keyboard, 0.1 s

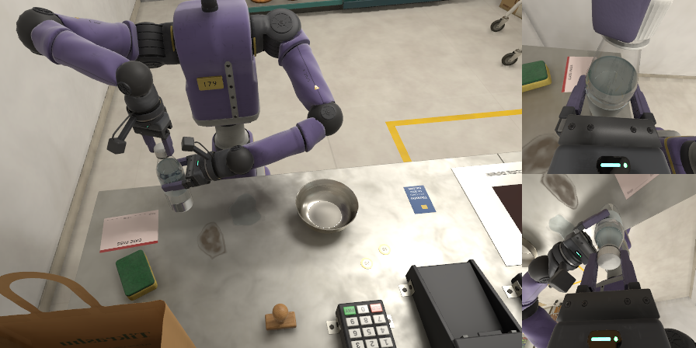R -247 554 550, 1 100 -1, -95 1 31, 32. L -250 649 550, -97 25 -1, -1 0 100, 60. Camera 766, -4 76 64, 100 5 0

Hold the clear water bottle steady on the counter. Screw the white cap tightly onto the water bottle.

R> d1 e11 x8 L> x7
